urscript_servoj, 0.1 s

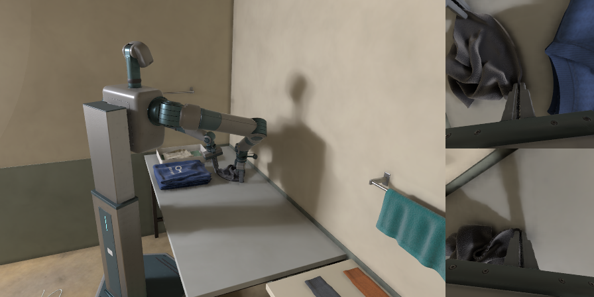R joints 77 36 -118 86 -110 43 -55, 650 -234 15, 20 11 -97, -86 -46 -22, 4. L joints 63 12 -95 76 57 -64 -46, 650 -19 16, 20 -11 -97, -86 46 -22, 3. Torso joints 835. Base. Camera -765 -1225 900, 72 59 -36, 64 -77 2
servoj([1.3422, 0.6249, -2.0631, 1.5064, -1.9131, 0.7491, -0.9625]) # right
rq_move(246) # right
servoj([1.1058, 0.2081, -1.6623, 1.3210, 0.9975, -1.1185, -0.8103]) # left
rq_move(249) # left
set_torso([0.835])
set_base([0.000, 0.000, 0.0000])

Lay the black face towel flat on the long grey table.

servoj([1.3604, 0.6269, -2.0570, 1.5219, -1.8995, 0.7825, -0.9297]) # right
rq_move(255) # right
servoj([1.1180, 0.2047, -1.6546, 1.3250, 1.0110, -1.1497, -0.7890]) # left
rq_move(255) # left
set_base([0.000, 0.000, -0.0004])
